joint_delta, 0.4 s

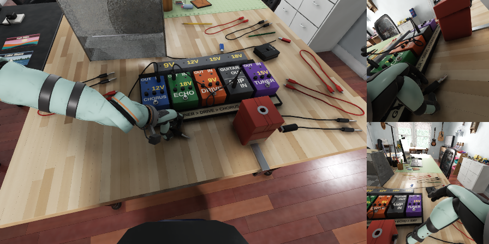R joints 96 131 -79 124 -67 44 -154, 440 -373 270, 18 62 -76, 96 -27 0, 81, tips 13 -10 103, 18 89 104, 3 90 105. L joints 103 53 -107 121 48 -34 99, 446 14 12, -18 -24 -95, -80 60 0, 13, tips 14 -21 90, 14 -58 92, 5 -36 62. Torso joints 163. Base. Head -1 44. Camera 192 -3 472, 54 -2 -84, -2 -100 0

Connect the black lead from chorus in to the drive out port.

L487497503496489498502499t500498500i500501500m500500500 B500500500
